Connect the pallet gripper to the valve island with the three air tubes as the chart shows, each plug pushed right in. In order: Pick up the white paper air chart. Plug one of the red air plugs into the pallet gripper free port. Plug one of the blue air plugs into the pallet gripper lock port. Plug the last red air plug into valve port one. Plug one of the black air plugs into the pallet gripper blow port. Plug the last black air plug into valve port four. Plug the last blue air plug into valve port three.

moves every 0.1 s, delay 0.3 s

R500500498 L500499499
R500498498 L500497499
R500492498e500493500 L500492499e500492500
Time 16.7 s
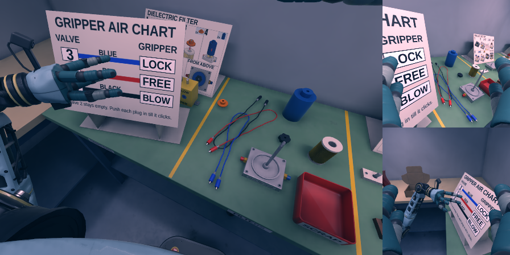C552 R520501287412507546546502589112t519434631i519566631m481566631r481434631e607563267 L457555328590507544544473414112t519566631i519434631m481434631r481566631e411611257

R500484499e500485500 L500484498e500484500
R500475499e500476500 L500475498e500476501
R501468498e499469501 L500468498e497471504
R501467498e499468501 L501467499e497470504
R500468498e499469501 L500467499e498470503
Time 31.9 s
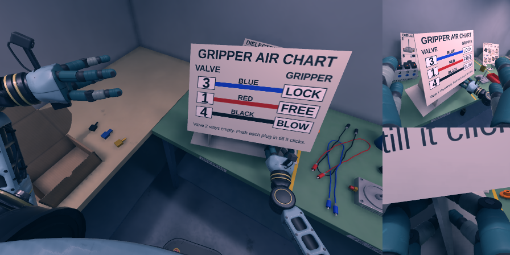C552 R583635338528502596596506472000t518491631i519503630m481508631r481496630e582617211 L457555328590507544544473414112t519566631i519434631m481434631r481566631e411611257

R500481494503500507500i500474481m500465475r500527481
R501474492504501508500
R506466490505502509500
R513460487505503510500e508495487
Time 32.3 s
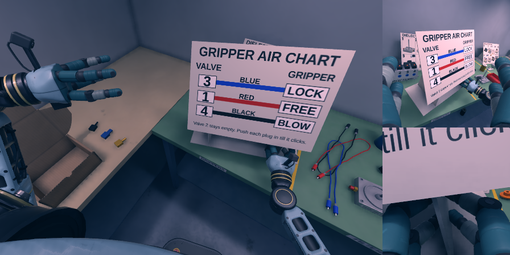C552 R583634337527501596596508473000t518491631i519503630m481508631r481496630e582617211 L457555328590507544544473414112t519566631i519434631m481434631r481566631e411611257

R523457485505505510500e514492486
R533457483505507510500
R542460483505508509500
R550462482505510508500
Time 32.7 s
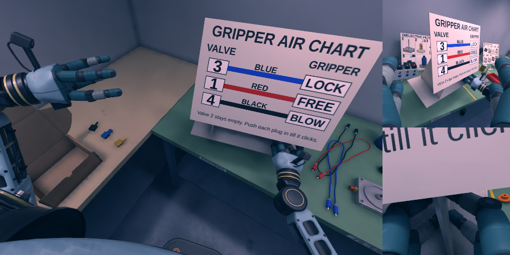C552 R586623334529501596594517471000t518491631i519503630m481508631r481496630e583616207 L457555328590507544544473414112t519566631i519434631m481434631r481566631e411611257

R555464481504511507500
R558465480504512507500
R558468477503512506500
R558471474504513506500
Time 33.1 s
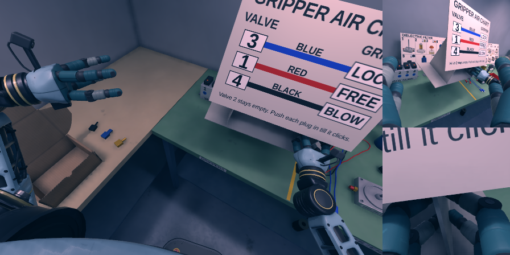C552 R599611329538500593589526464000t518491631i519503630m481508631r481496630e589612203 L457555328590507544544473414112t519566631i519434631m481434631r481566631e411611257

R557475470504514506500
R556479466505515505500
R555483462505516505500t501523487i499474482r499527482
R555487458505517505500
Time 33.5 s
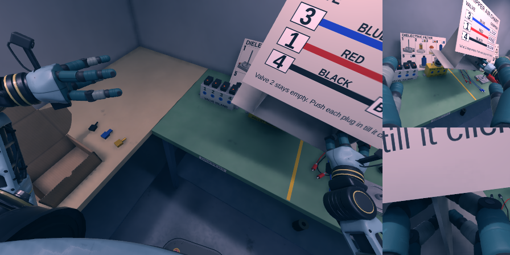C552 R617602322549500587582533453000t518491631i519503630m481508631r481496630e596607199 L456555328590507544544473414112t519566631i519434631m481434631r481566631e411611257

R554489456505518505500
R554490455505518505500
R553490454505518505500
R553491453505518505500
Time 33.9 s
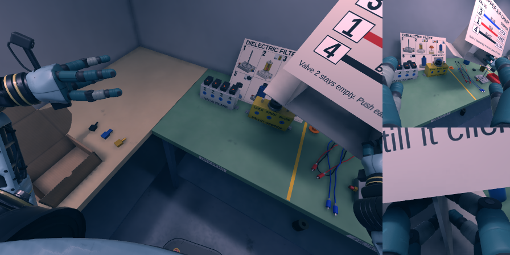C552 R635597311563500578572539442000t518491631i519503630m481508631r481496630e597603192 L456555328590507544544473414112t519566631i519434631m481434631r481566631e411611257

R550492450505518504500
R547492447504518504500
R542493444504518503500i499474482m499465474r499527482
R538494441504518503500
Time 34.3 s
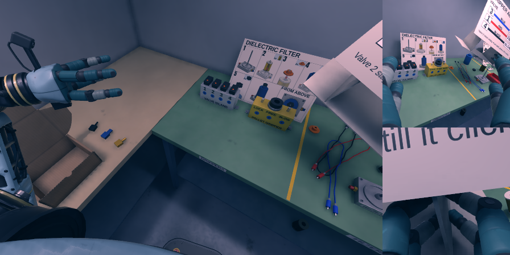C552 R652594297576501565558545432000t518491631i519503630m481508631r481496630e595601187 L457555328590507544544473414112t519566631i519434631m481434631r481566631e411611257

R534495438504518502500
R531496436503518501500
R530496434503518501500
R528496434503518500500i499475483m499465474r499526483
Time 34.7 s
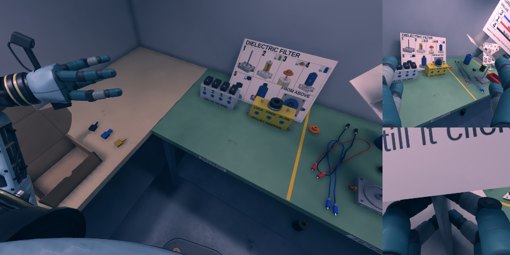C552 R664592282585502552545548425000t518491631i519503630m481508631r481496630e591600182 L456555328590507544544473414112t519566631i519434631m481434631r481566631e410611257

R526497433503518500500
R523497432502517500500
R519497431502517500500
R515497430502517500500
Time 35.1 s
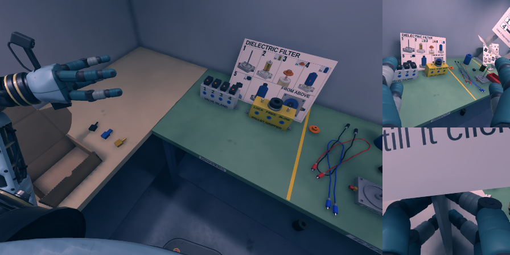C552 R676591260594502534528551419000t518491631i519503630m481508631r481495630e585600177 L457555328590507544544473414112t519566631i519434631m481434631r481566631e411611257

R511498429501518500500e477498489
R507498429501518500500e476497489
R503498428501518500500e475497489
R501498428501518500500e475497491
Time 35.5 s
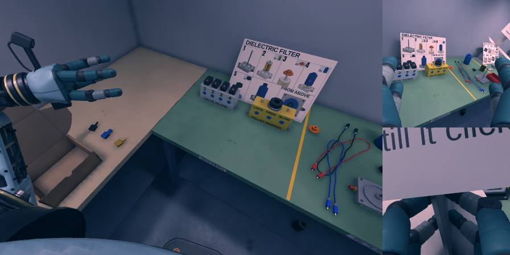C552 R682591239598502517514552416000t518491631i519503630m481508631r481495630e578599172 L456555328590507544544473414112t519566631i519434631m481434631r481566631e410611257

R500498430500517499500e476498492
R500498433500516499500i499475483m499464473r499526482e479497494
R500498441500514499500i499475483m499464473r499526483e483498496
R500499450500512500500e487498497
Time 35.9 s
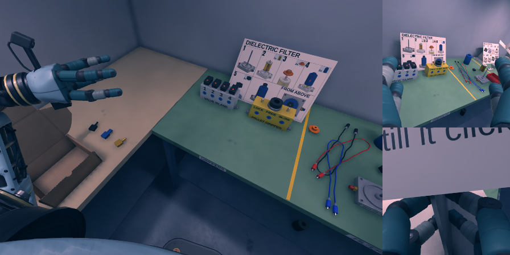C552 R684590216600503499498552415000t518491631i519503630m481508631r481495630e571597169 L457555328590507544544473414112t519566631i519434631m481434631r481566631e411611257

R500499462501510500500e491500499
R499499473501507499500e494501500
R499498484e497501500
Re498501500
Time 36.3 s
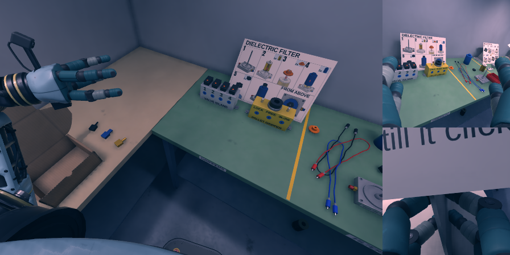C552 R684590198599503485485551415000t518491631i519503630m481508631r481495630e565596167 L457555328590507544544473414112t519566631i519434631m481434631r481566631e411611258

hold
R499499499
R499499500501501499500t501523486i499475484m499464473r499526483
hold
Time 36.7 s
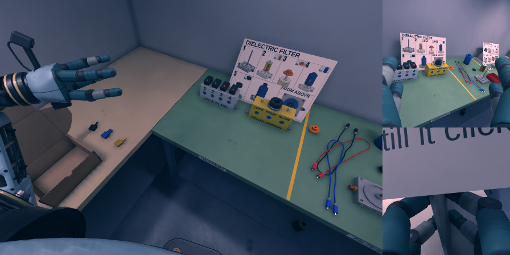C552 R684590193598503480482552416000t518491631i519503630m481508631r481495630e564595166 L457555328590507544544473414112t519566631i519434631m481434631r481566631e410611258

R499499500
hold
hold
hold
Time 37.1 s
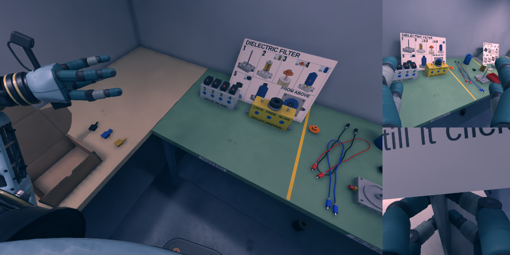C552 R684590193598502479481552416000t519491630i519504630m481508631r481495630e564596166 L457555328590507544544473414112t519566631i519434631m481434631r481566631e410611258

hold
R499499500501500498500
hold
hold
hold
